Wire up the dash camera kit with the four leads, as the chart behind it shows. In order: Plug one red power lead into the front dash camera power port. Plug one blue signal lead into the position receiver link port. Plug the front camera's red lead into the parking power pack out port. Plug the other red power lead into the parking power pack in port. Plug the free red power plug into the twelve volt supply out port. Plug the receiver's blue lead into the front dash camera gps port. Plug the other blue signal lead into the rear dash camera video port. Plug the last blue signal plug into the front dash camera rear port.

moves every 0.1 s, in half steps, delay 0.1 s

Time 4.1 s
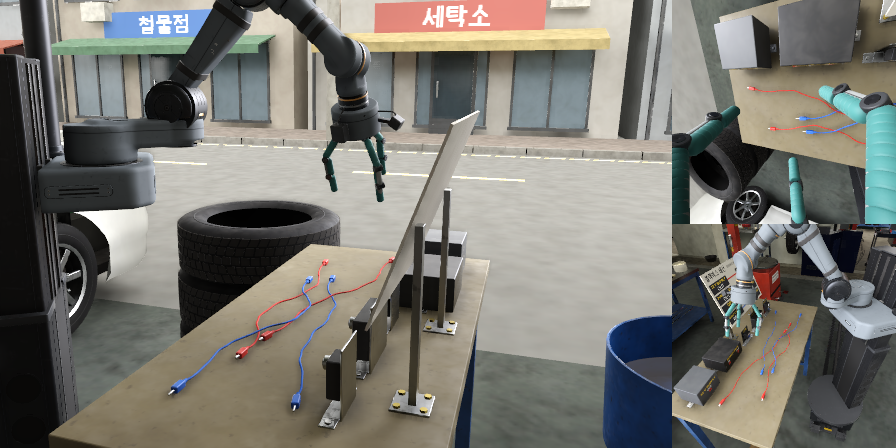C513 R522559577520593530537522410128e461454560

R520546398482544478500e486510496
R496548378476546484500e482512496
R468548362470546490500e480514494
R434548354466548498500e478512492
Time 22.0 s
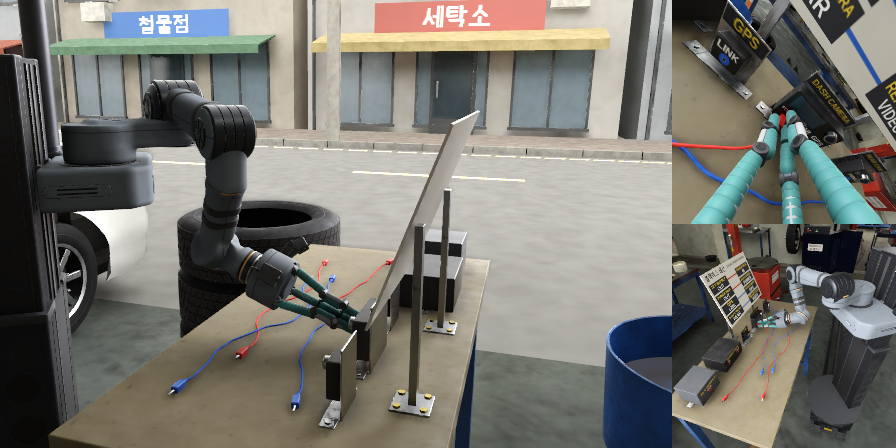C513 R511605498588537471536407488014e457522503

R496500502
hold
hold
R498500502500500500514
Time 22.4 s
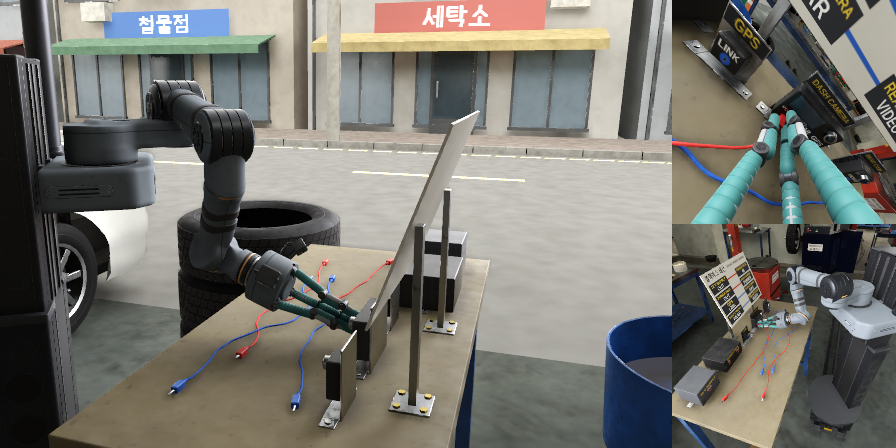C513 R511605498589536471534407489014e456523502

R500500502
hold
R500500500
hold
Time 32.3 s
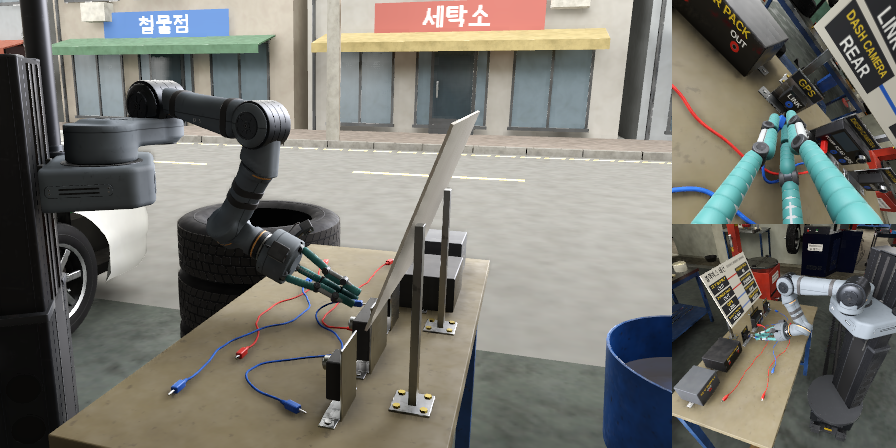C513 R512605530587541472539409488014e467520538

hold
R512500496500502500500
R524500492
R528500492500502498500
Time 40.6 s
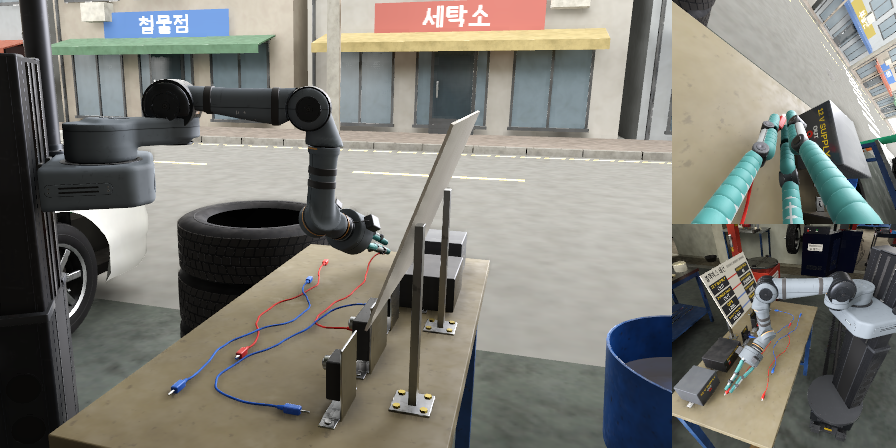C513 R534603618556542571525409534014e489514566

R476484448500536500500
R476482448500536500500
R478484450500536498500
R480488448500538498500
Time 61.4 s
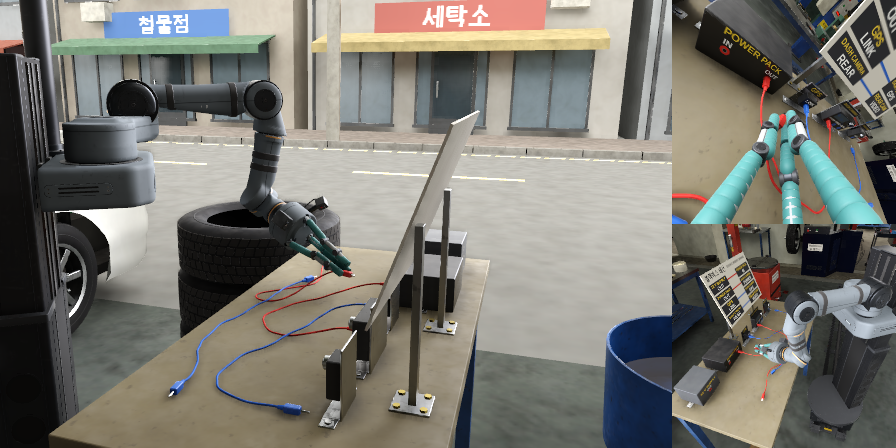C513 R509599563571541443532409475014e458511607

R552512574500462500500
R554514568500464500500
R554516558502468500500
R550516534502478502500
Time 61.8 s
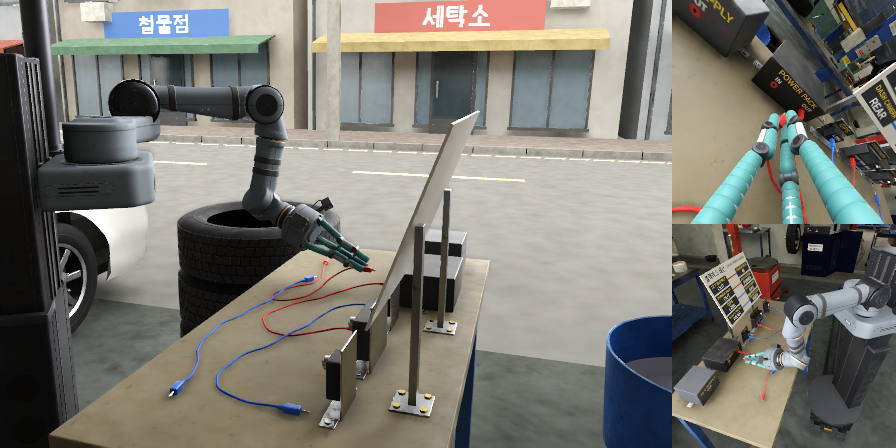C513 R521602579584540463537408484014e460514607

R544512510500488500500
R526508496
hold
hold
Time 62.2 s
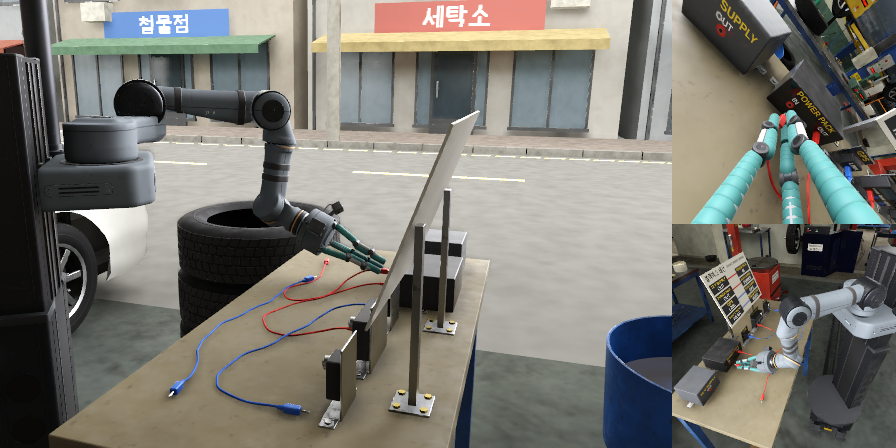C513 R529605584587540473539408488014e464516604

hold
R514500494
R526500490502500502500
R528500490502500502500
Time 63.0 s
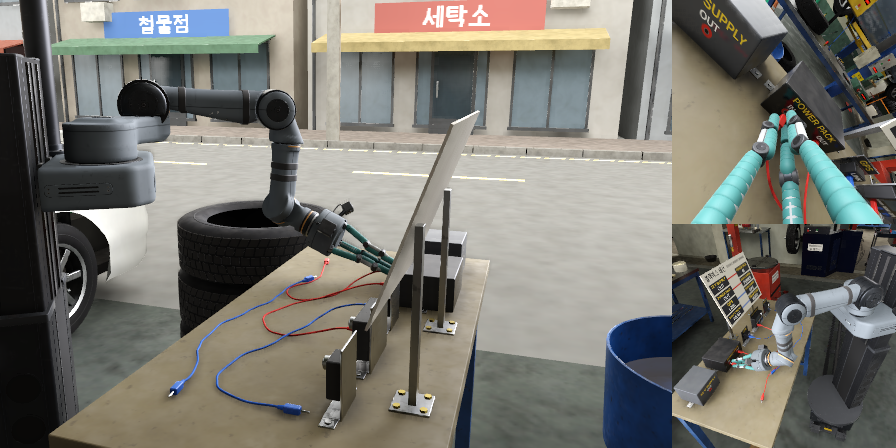C513 R535605581587541473539409488014e467516601

R520500492
R526500490
R530500490
R530500490
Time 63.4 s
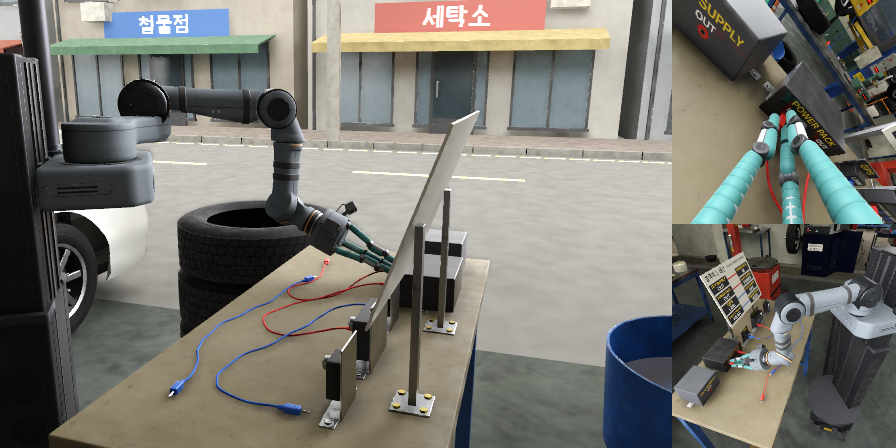C513 R537605581587542473540409488014e468515600

hold
hold
R508500498
R498500500
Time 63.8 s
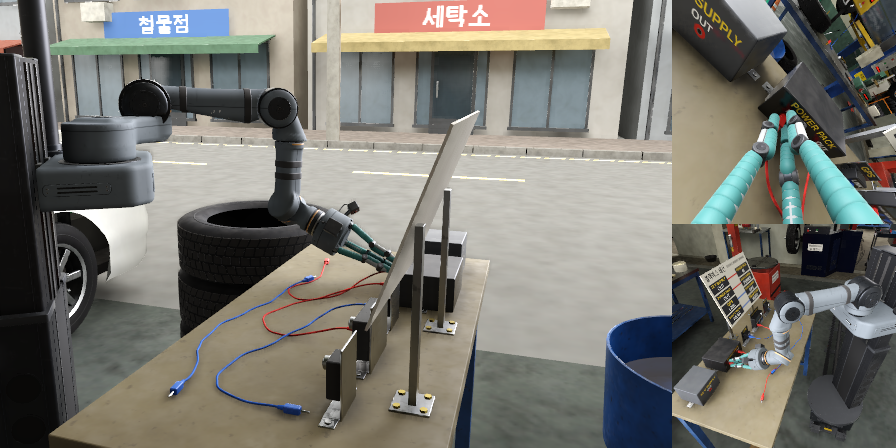C513 R538605580586543473541410487014e469515599

R496500500
hold
hold
R498498500500500500514
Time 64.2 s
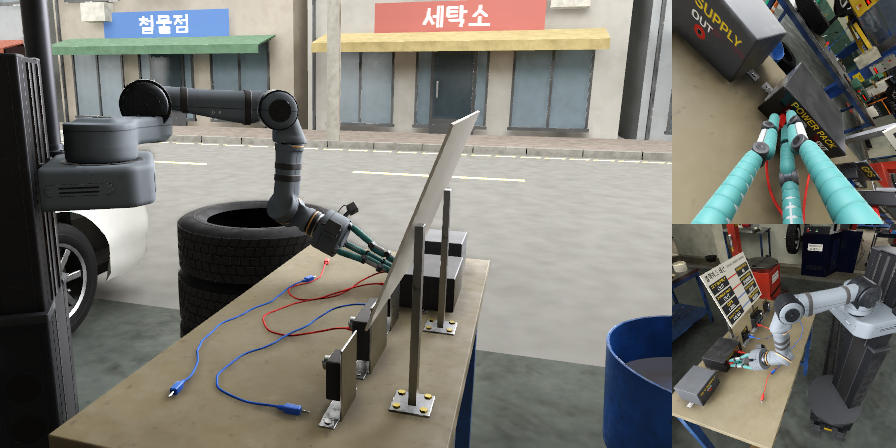C513 R538605580587541473539409488014e468516599

R500500500
R500500500
hold
hold
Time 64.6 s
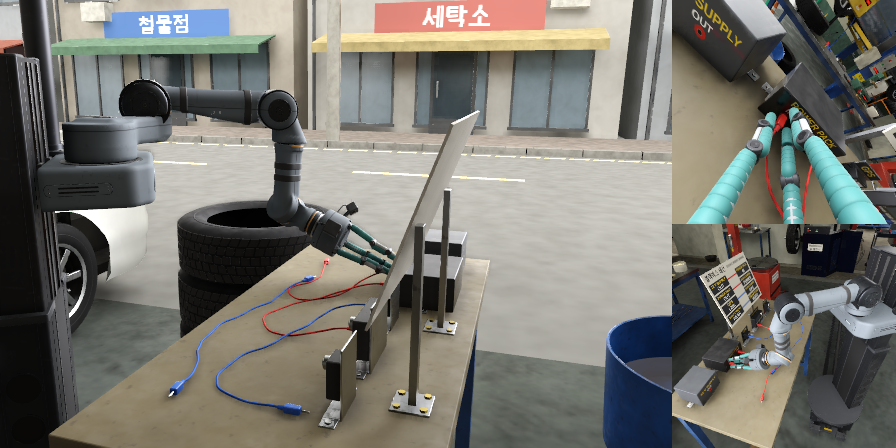C513 R538605580587541473539409488029e468516599

hold
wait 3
R500500502
hold
hold
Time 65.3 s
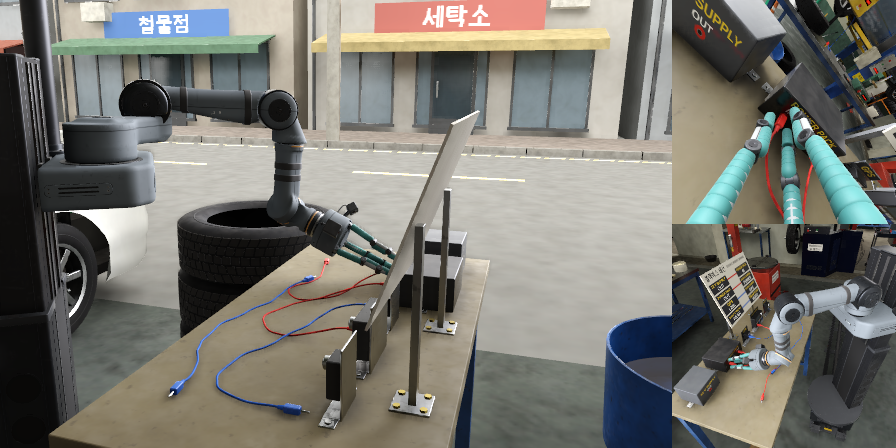C513 R538605581587541473539409488028e468516599

hold
R478488506
R458476514500498500500
R450472520500486500500
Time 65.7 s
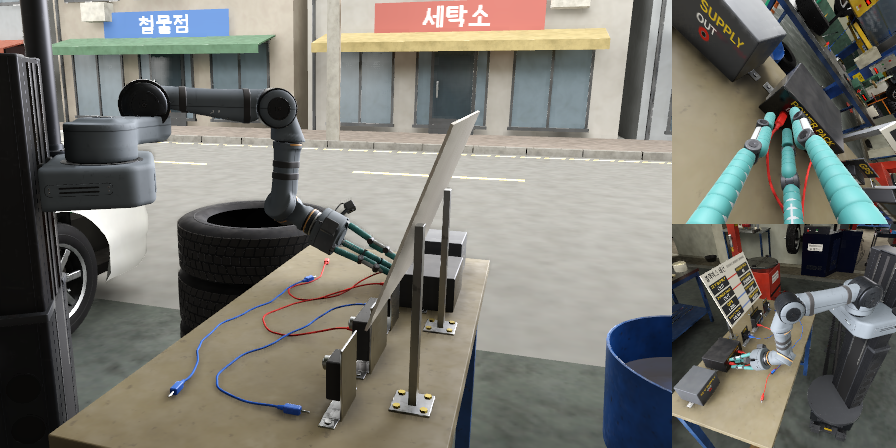C513 R535603582587541474540409488028e467515600

R456478520498474500500
R466486520500468500500
R472492522500464500500
R474492524500460498500
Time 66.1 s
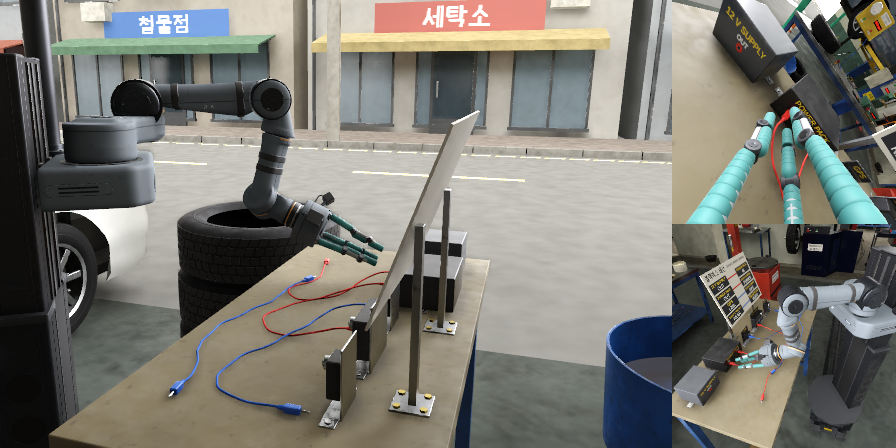C513 R526599586590542491542409496028e465510596

R474492522500460498500
R472492522502460500500
R472494522502460500500
R472494522500460500500
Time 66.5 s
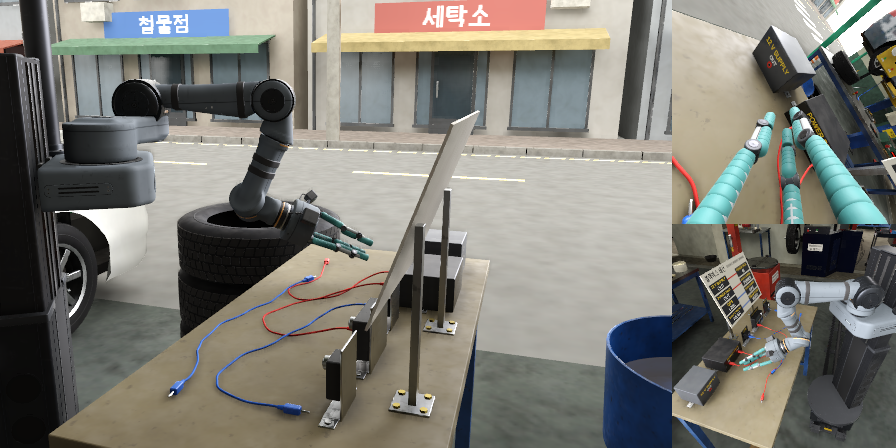C513 R520597591589541517541409508028e469510581

R472496522500460500500
R470500522502458500500
R470502522502458500500
R470502522502458500500
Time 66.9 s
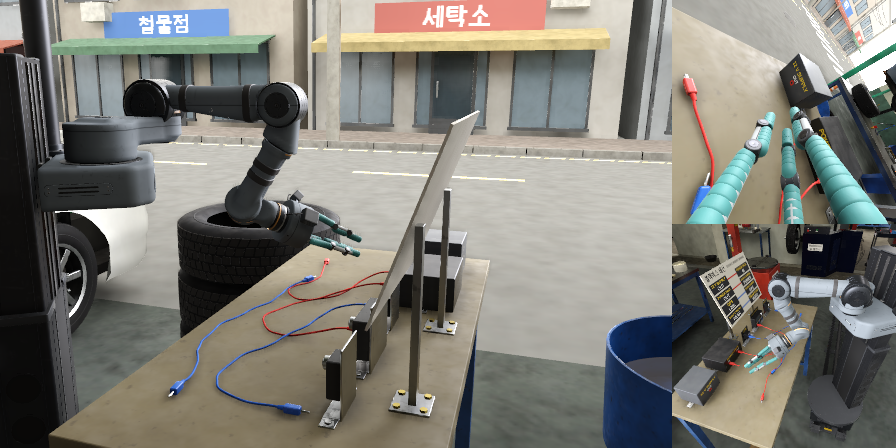C513 R513597596581542541537409519028e476512563

R468504522502460500500
R468508520500460500500
R468510520500458502500
R468512518500458502500
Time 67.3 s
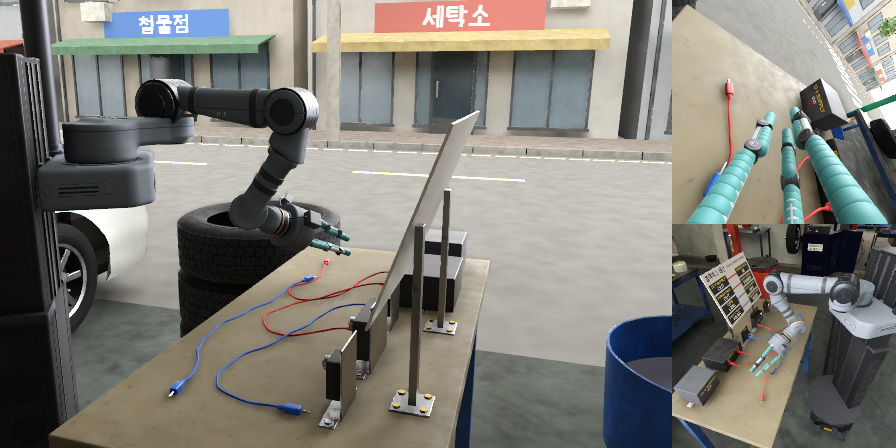C513 R507598601566541562530409529028e481514547

R468514518500458500500
R468514518500458500500
R468516518500460502500
R470516518500462502500
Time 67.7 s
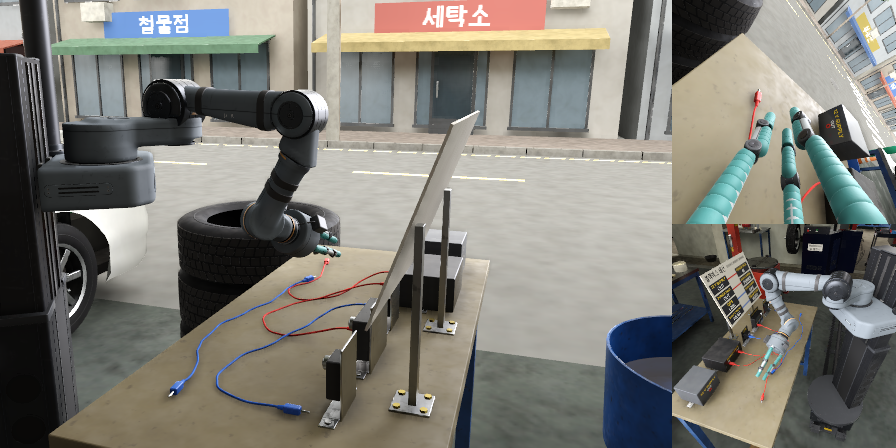C513 R500601605545541579520409536028e486515539

R470514516500464500500
R476512512498470500500
R484508508498480500500
R492504504498490500500
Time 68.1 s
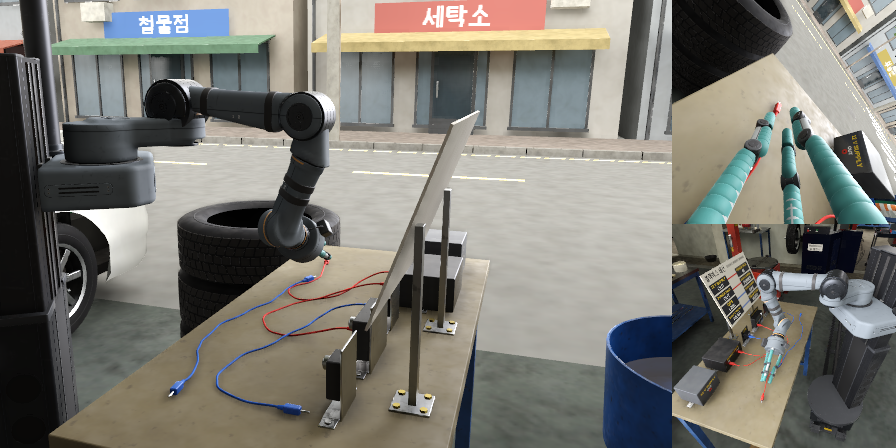C513 R494604608525542588511409540028e490516539

hold
hold
R508504520500494500500
R514510542500488500500
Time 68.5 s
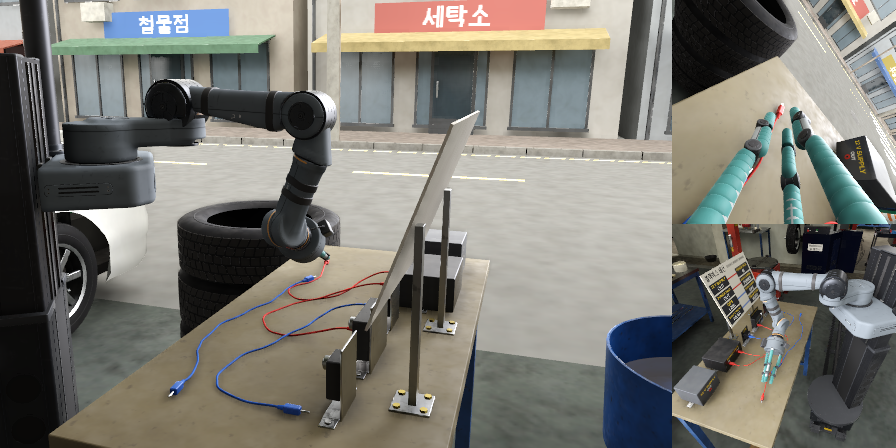C513 R494604608522542588510409541028e490516539

R516512556500486502500
R516514554500488502500
R512516538500492500500
R506520522500496498500
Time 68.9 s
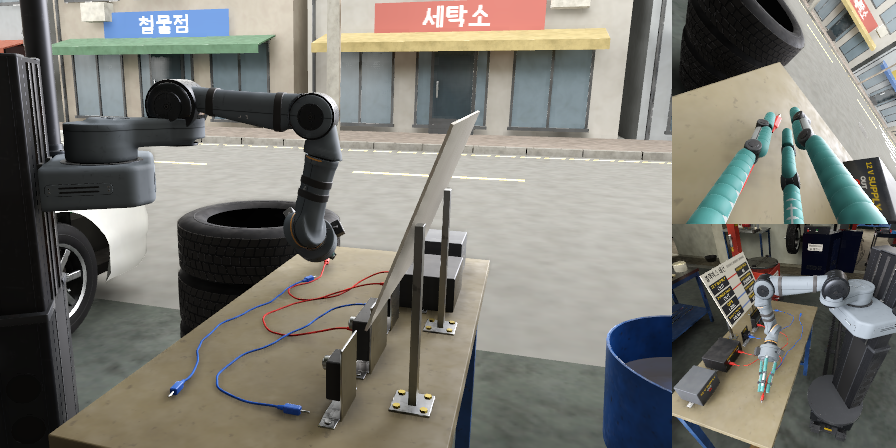C513 R497607620512542590506409542028e492517552

R504522510
R502522506500500500472
R500516502
R500508500
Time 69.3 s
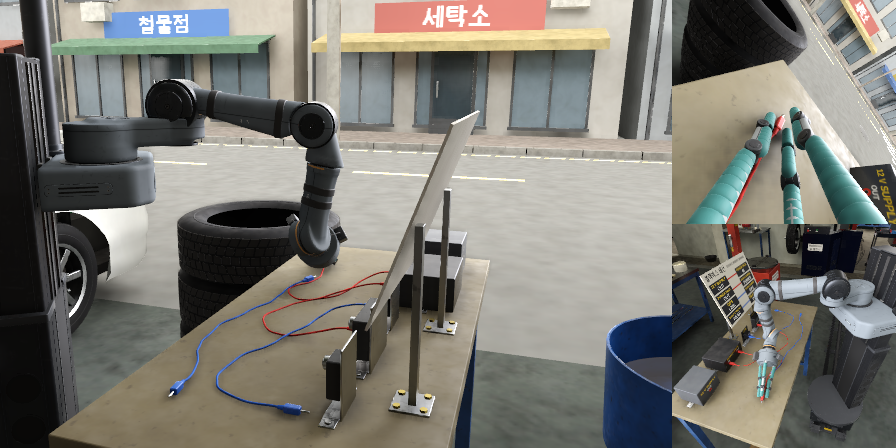C513 R498611622511542590505409541025e492522556

hold
R498504500
hold
hold
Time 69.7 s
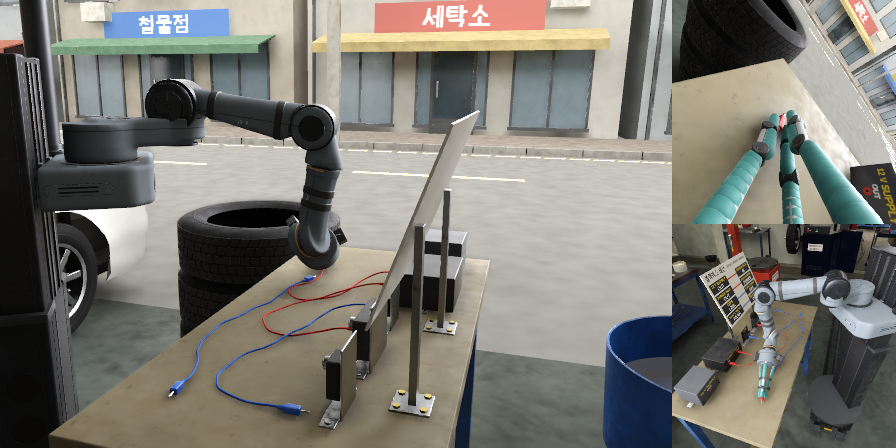C513 R498612622512541590505409541015e492523555

hold
hold
hold
R500478500
R504456502498506500500
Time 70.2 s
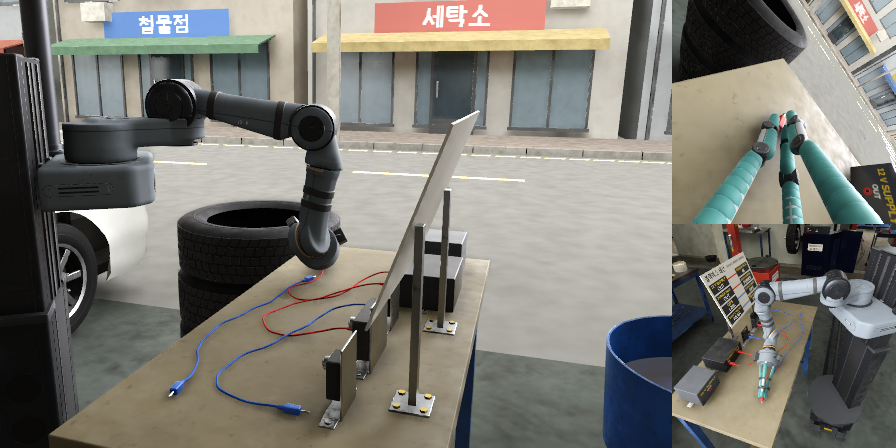C513 R498612622512541590505409541014e492523555

R514454504500518500500
R522466504502528500500
R530478504502534500500
R534484504502538500500
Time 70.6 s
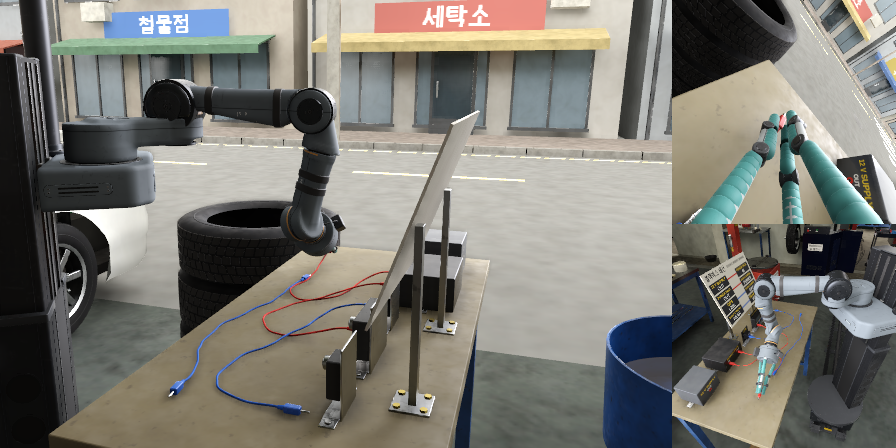C513 R501604623522542588511409541014e491514557

R532486504500538498500
R532486504500538498500
R532486504500540500500
R532488504500540500500
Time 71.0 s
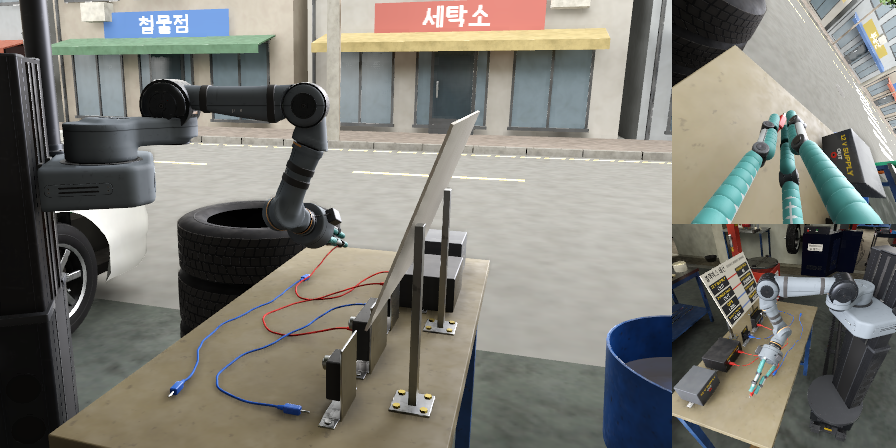C513 R508600623546542578521409537014e487512565

R530490502500540498500
R530492502500540498500
R532494502500540498500
R534496502500540498500
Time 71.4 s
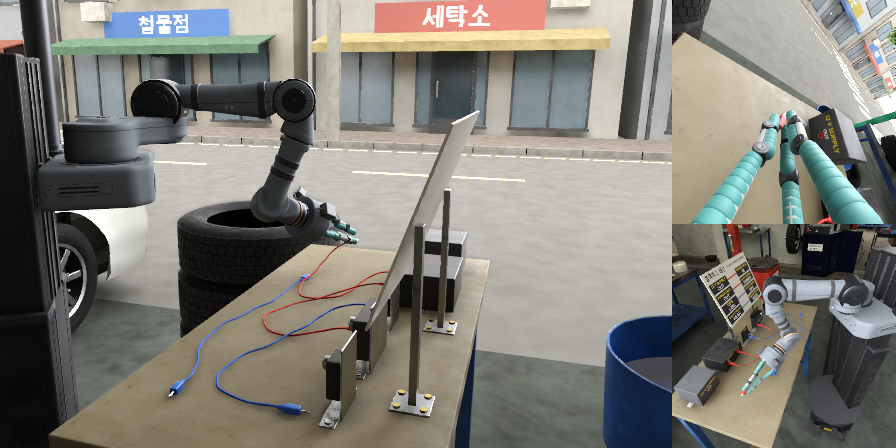C513 R514598624566542562531409529014e480510579

R532498502500540498500
R530500502500542500500
R530502502500542498500
R530504502500540498500
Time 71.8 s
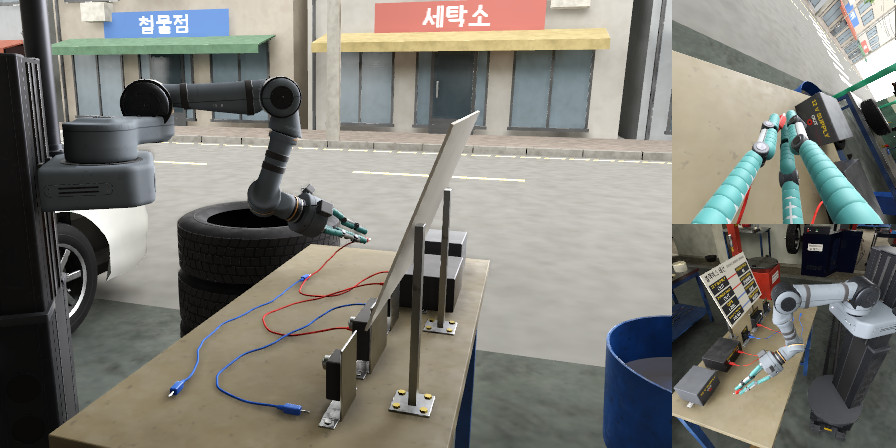C513 R521597624581542541537409519014e470508596

R530508500500540500500
R530510500500540500500
R528510502500540500500
R528510504500540500500
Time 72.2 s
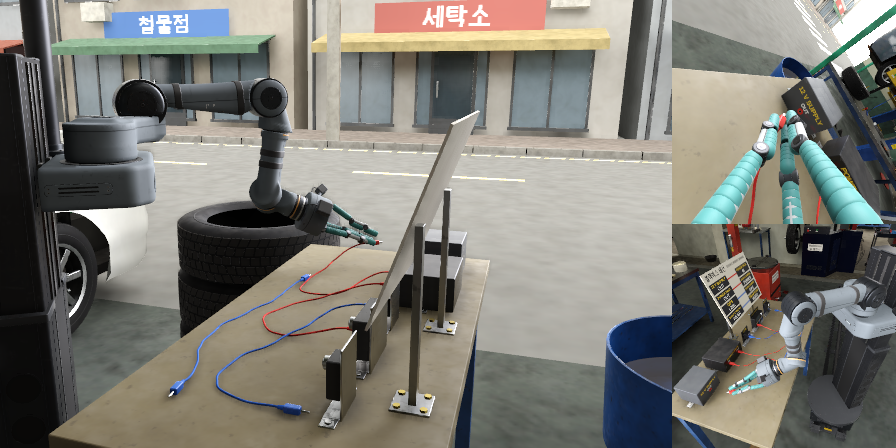C513 R528599624590541516540409507014e460510612

R528512502500540500500
R528512502500540500500
R530512502500538500500
R532514500500534500500
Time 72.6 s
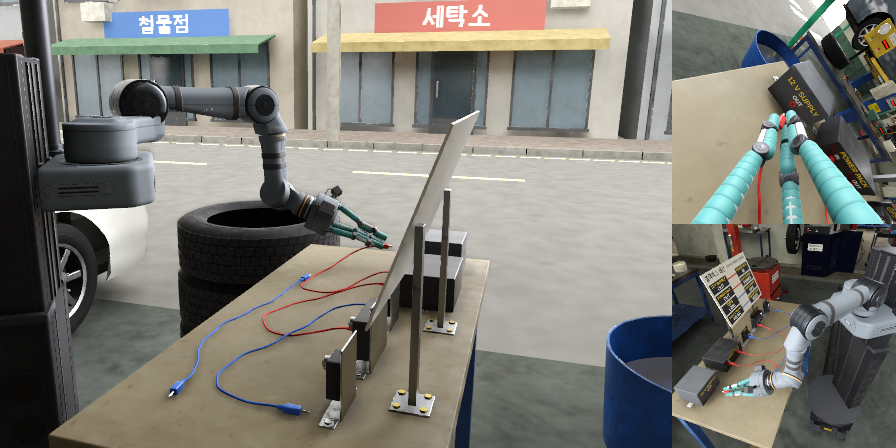C513 R534601624591541488540409495014e453515623

R536518496502522500500
R538518494502510500500
R526510494
hold
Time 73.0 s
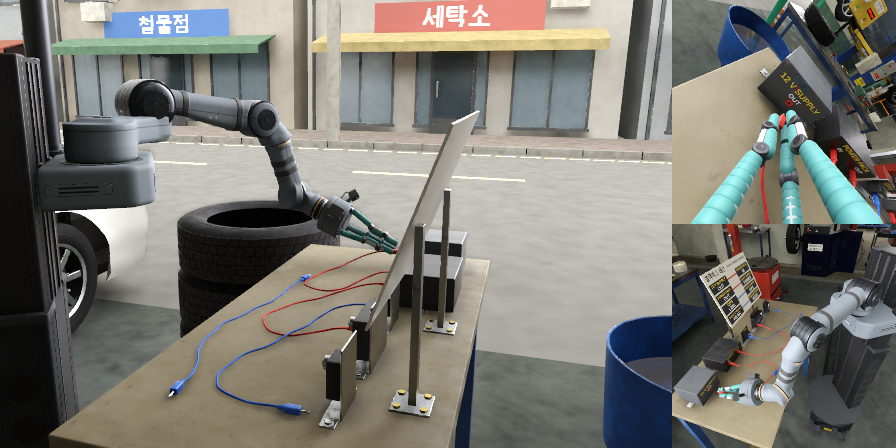C513 R541605623587541472539409487014e454524625

hold
hold
R516500496502502504500
R528500492502502508500
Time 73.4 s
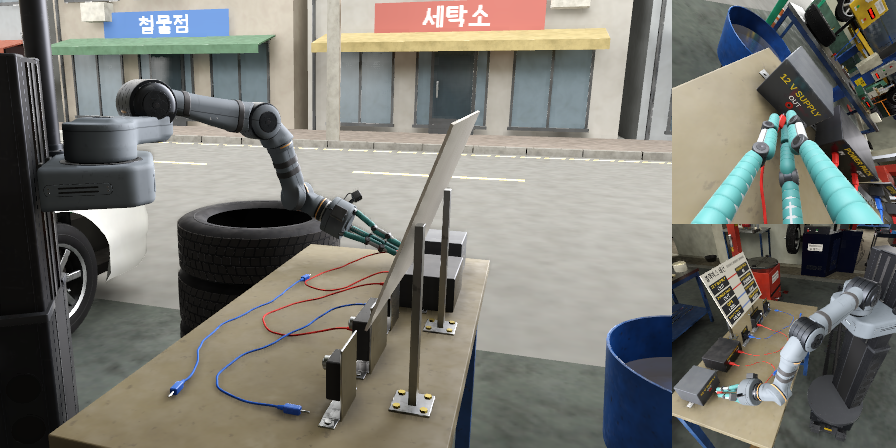C513 R542605623587541472539409487014e455524625

R530498490502502508500
R522498492
R516498496
R514500496
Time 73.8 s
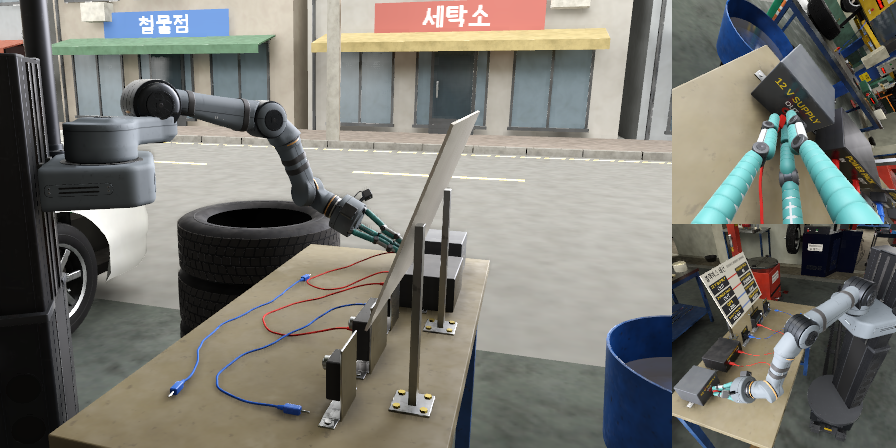C513 R548605621585545471543411486014e459523622

R516500496
R518502494
R516502496
hold
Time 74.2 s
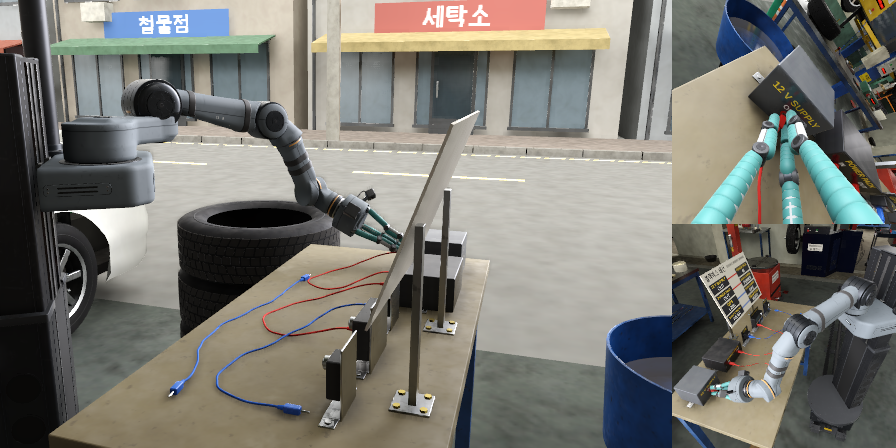C513 R550605620585545471543411486014e460523621

hold
R524502494
R532502490
R530502490
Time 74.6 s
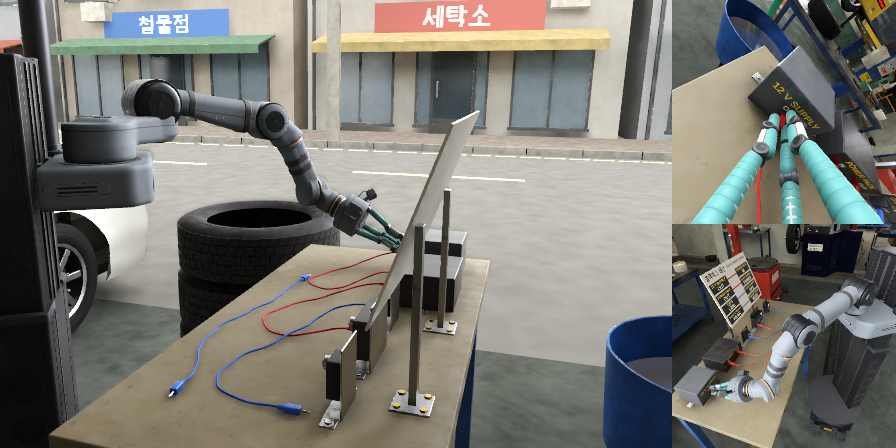C513 R550604620584545471543411486014e460524621

R526502492
hold
hold
R510500496
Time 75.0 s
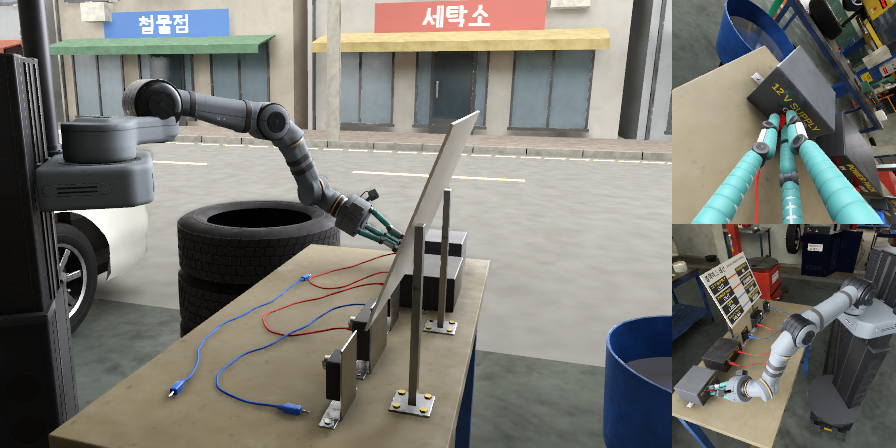C513 R551605620584546471544411486014e461524620

R498500500
R496500500
hold
hold
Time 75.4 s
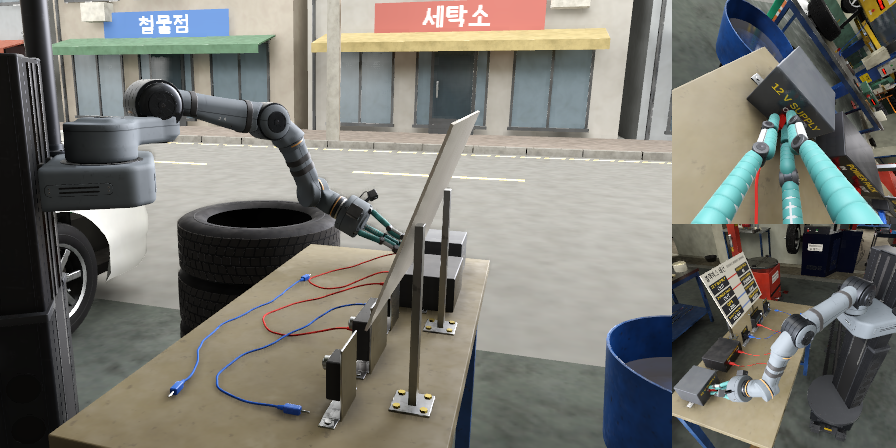C513 R551605620585545472542411486014e461524621

R498500500500500500514
R500500500
hold
hold
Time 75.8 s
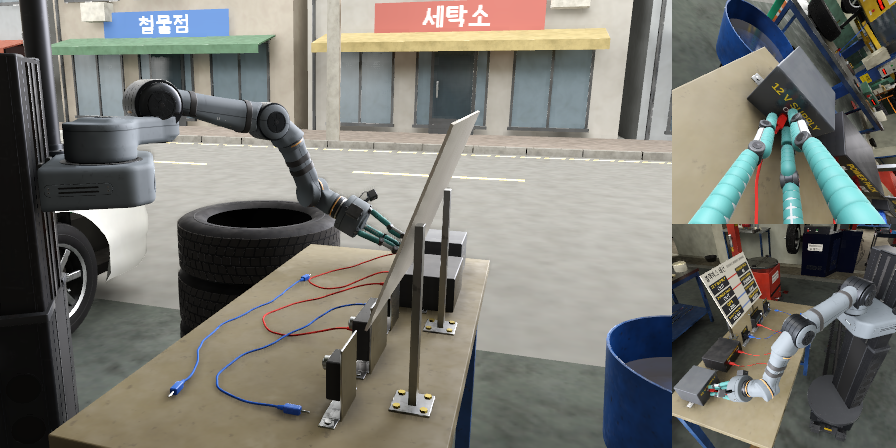C513 R551605620585545472543411486025e461524621

hold
hold
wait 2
R480486506
R460474506500500502500
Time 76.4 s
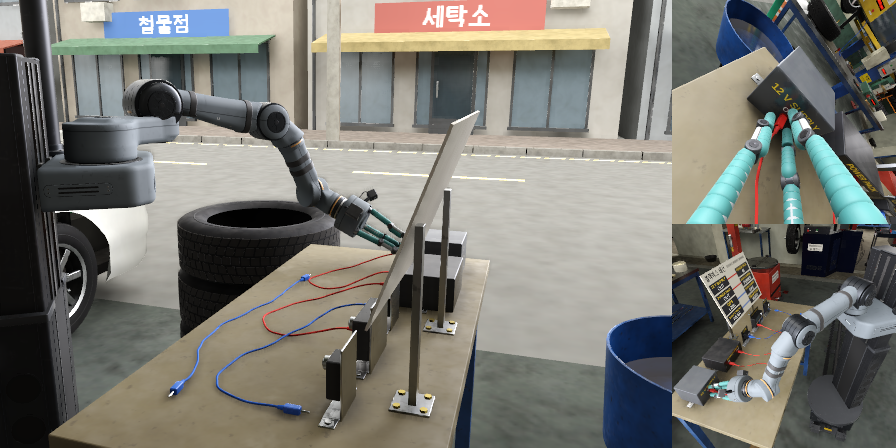C513 R551605620585545472542411486028e461524621

R446472480502500504500
R446478444502502506500
R450486418502502506500
R454492406502502508500
